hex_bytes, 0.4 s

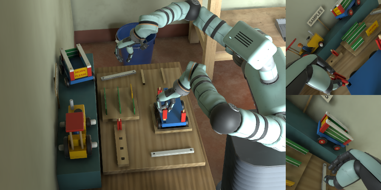R -79 1181 1552, 0 100 0, -97 0 23, 14, tips 13 26 104, 18 53 105, 3 53 105. L 77 1209 1279, -1 100 0, 99 1 12, 3, tips 13 -28 104, 13 -51 105, 6 -37 53. Base. Camera 1339, 0 66 75, 100 0 0

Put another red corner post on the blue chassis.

800800800800800800D1C8008008008008008008008008007F680E836800800800FFF800800800800800800800800800800800800
